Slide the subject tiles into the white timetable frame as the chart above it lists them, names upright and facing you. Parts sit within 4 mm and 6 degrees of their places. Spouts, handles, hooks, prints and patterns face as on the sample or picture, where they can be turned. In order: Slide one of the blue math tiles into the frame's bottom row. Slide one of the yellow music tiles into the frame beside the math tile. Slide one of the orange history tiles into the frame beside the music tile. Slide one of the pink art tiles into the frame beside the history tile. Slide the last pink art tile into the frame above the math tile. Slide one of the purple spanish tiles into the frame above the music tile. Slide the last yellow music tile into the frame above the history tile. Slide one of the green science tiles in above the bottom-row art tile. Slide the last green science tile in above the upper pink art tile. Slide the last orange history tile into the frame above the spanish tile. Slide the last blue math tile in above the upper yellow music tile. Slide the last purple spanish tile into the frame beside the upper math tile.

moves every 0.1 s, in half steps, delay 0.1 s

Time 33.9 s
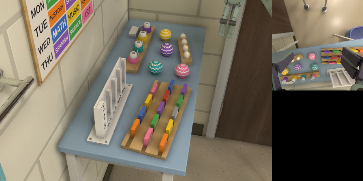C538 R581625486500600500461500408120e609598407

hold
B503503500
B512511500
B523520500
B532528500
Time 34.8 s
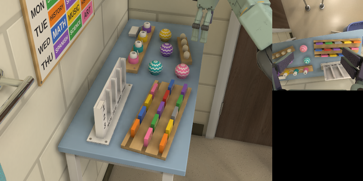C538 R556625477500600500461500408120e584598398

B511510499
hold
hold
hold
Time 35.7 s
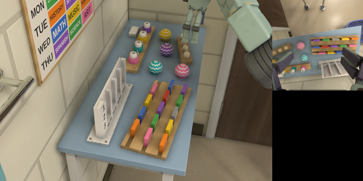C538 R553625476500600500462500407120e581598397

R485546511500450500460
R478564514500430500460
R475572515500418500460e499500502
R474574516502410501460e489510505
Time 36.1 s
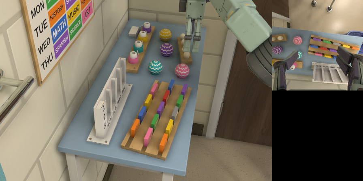C538 R549636479500600500504500400094e581597398

R476574517501408503460e479522505
R477574516500408500460e477526506
R478578514500406500460e472540505
R479576512502412501468e477536506
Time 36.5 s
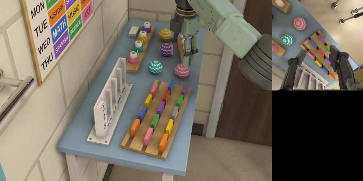C538 R544651482500600500560500420061e578601399

R481576514501430503500e481526506
R485570511499450502500e484516509
R490554508500472500500
R495536504502488501500
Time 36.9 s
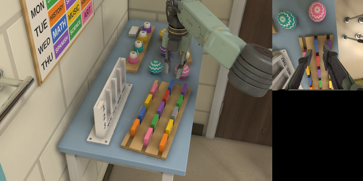C538 R540668485500600499593499463029e572607401

R499518502
hold
hold
hold
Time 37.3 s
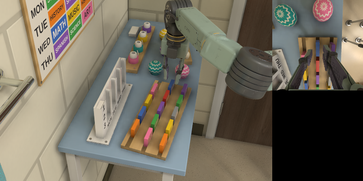C538 R539672485500600500594500466029e572608401

R500512500
R500524500
R500530500
R501526498500500500471
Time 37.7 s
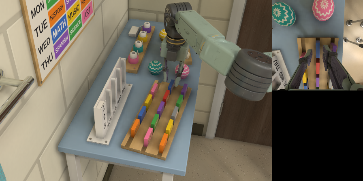C538 R539676485500600500594500466029e571610400

R501518498
R502508501
hold
R500500500
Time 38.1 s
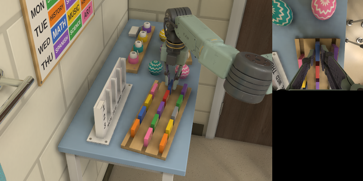C538 R540679485500600500594500466012e571611400

hold
hold
hold
hold
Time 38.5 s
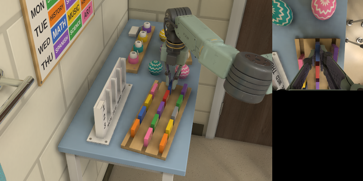C538 R540679485500600500594500466011e571611400

R500486500
R500470500
R500442500
R498420499
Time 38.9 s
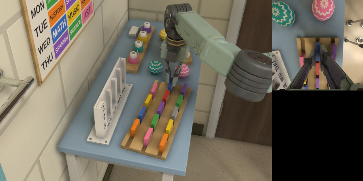C538 R540672485499600500594501466011e572608400

R485412490500498500500
R470418477
R451434459498496499500
R435444446498494499500
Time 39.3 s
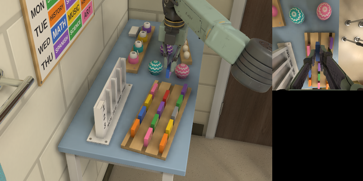C538 R533655480500600500594500467011e575602400

R426456442500494500500
R421462438500496500500
R421468436499496502500
R421472436499494502500
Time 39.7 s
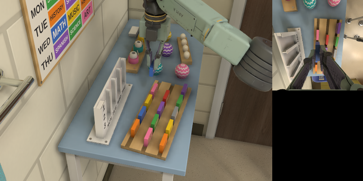C538 R517646467501600501596500471011e576602400

R421474438499494502500
R418476436499496502500
R417482433499496502500
R419490434499494502500
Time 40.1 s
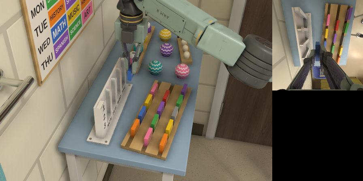C538 R500640453501600501597499474011e572602404

R421502438
R428512443
R453522463496498502500
R475526480
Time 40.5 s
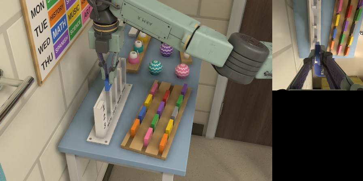C538 R486641442501600501597499476011e567604409

R489520495
hold
hold
hold
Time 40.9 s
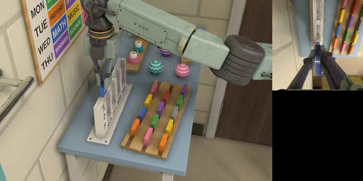C538 R484645440500600500597500477011e566606410

R501508498
R503516499
R502524501
R502528501
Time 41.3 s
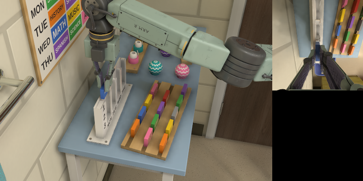C538 R484648440500600500597500477011e566607409

R500530500
R500528500502500501518
R500518500
hold
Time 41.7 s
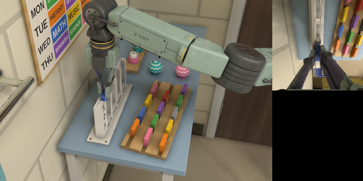C538 R484653440499600500597501477015e567610407

hold
hold
hold
hold
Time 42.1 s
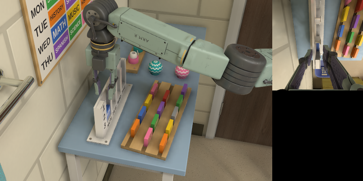C538 R484653440499600500597501477029e567610407

hold
hold
hold
R503486499
R511472498
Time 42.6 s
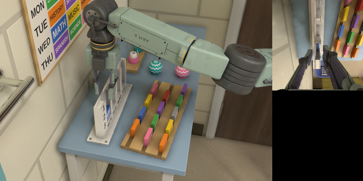C538 R484653440499600500597501477029e567610407

R536470493
R563480490500502500500
R586500484500504500500
R599520483501506498500
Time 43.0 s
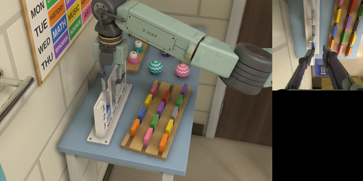C538 R492648439499600500597501476029e572607401

R602534483499506497500
R601540484499506497500
R598544485501508498500
R596550484501508498500
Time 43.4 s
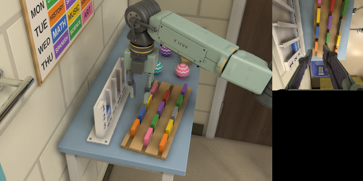C538 R515655435499600499596501472029e591610383

R585560486502506497500
R571566488502506497500e557526464
R546556493e535522478
R519538496500502500500
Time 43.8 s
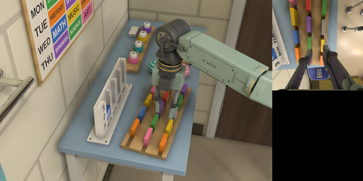C538 R532668433499600500594501467029e603615375

R506522499
hold
hold
hold
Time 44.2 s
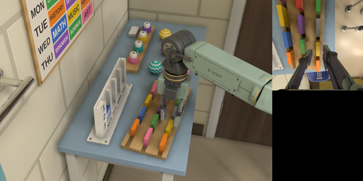C538 R534672432499600500594501466029e604617375

R500512500
R500526500500502500500
R502532501
R503530499500500500471
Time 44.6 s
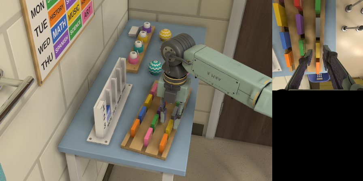C538 R534675432499600500594501466029e603618374

R501518498
R500508500
hold
hold
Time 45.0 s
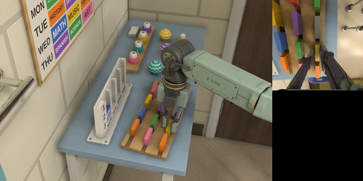C538 R534679432499600500594501466012e603620374

hold
hold
hold
R500488500
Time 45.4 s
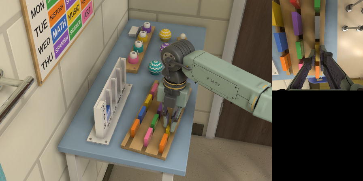C538 R534679432499600500594501466011e603620374

R500470500
R500450500
R500436500499498497500
R497436501499484497500
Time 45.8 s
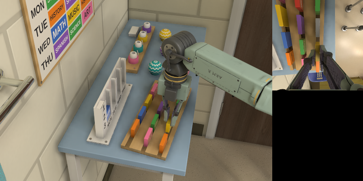C538 R534671432499600500594501466011e604617375

R493442503500464500500
R485448507500440500500
R476452510500418500500
R467456516500404500500
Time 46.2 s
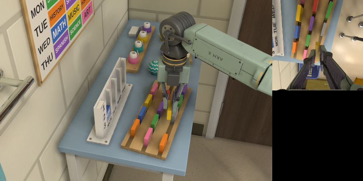C538 R531657434500600500600500509011e602606379

R460464519500404500500e469474527
R456468521499400502500e461484529
R454472522499400502500e457498527
R453474523499400502500e457492531
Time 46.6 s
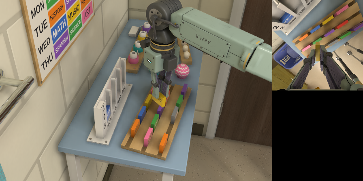C538 R522649438500600500569500573011e594601385

R453478523502400501500e462484534
R453478523500400500500e460492533
R453478523499402502500e461490536
R451480525499402502500e466484539
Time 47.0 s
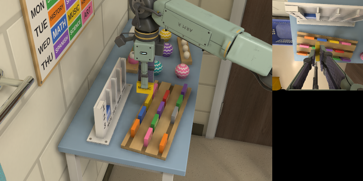C538 R513645442501600500510500599011e587600391

R451480525499400502500e461496539
R450482524499400502500e462496542
R450484524499400502500
R450486524499402502500
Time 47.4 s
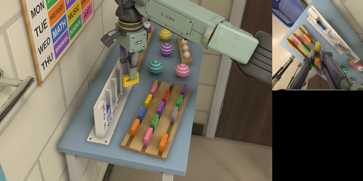C538 R500641448501600500433501574011e576597403

R450492524501410503500e463506543
R450502524501426503500e458520539
R453514523500446500500
R467522516500470500500
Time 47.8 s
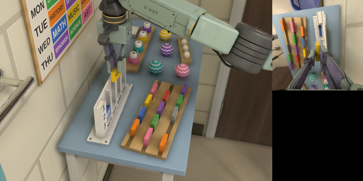C538 R490641453501600500404501528011e568599413

R484526509
R494518501
hold
hold
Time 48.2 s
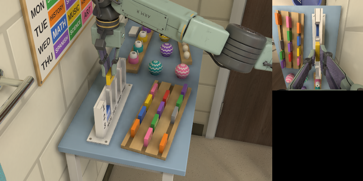C538 R488645454500600500403500523011e566600414

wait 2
R500506500
R499512502
R500516500
R500520500
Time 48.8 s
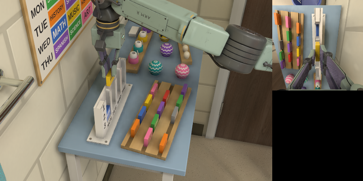C538 R487646455500600500403500524011e566601413

R500526500
R500528500
R500524500
R500518500500500500518
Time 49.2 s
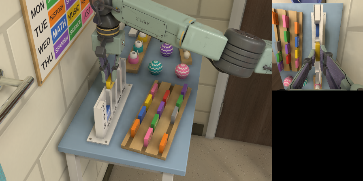C538 R487651454500600500403500524011e566603412

R500510500
R500504500
hold
hold
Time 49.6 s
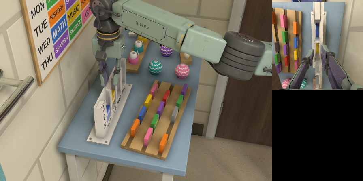C538 R488654454500600500403500524026e566604411

hold
hold
hold
R501488498
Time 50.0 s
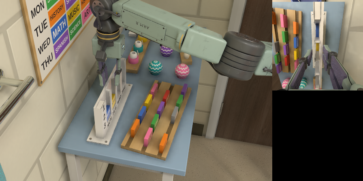C538 R488654454500600500403500524029e566604411

R506476495
R522470479
R542472461
R559490443500502500500
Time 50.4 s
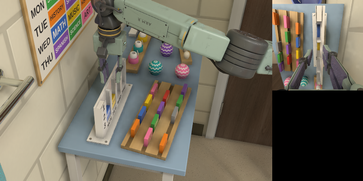C538 R490650453500600500403500524029e568602410

R567510437500504500500
R571526435501506498500
R571530435501506498500
R569534436501506498500
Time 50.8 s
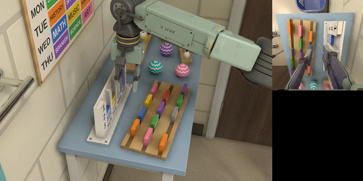C538 R505651438499600500404499527029e586600392

R567536437500506500500
R566540439498506499500e568522447
R564546439499506497500
R554552450501506498500
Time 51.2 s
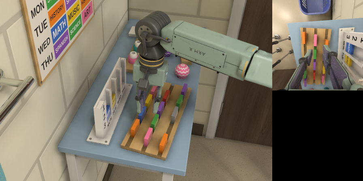C538 R520659424499600500405499531029e601605380

R547558457501506498500
R527548475
R511536488
R502518497
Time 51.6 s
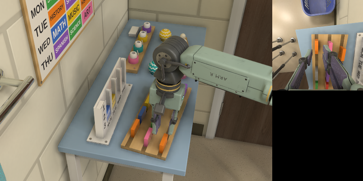C538 R528670417500600500406499534029e608610375

hold
hold
hold
R499512502
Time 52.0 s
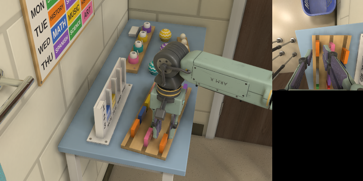C538 R528672417500600500406500534029e608610375

R499526502
R500532500
R500530500500500500471
R502520501
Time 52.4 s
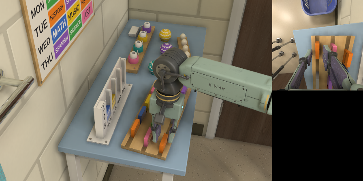C538 R528677417500600500406500534029e608612374

R500510500
R500502500
hold
hold
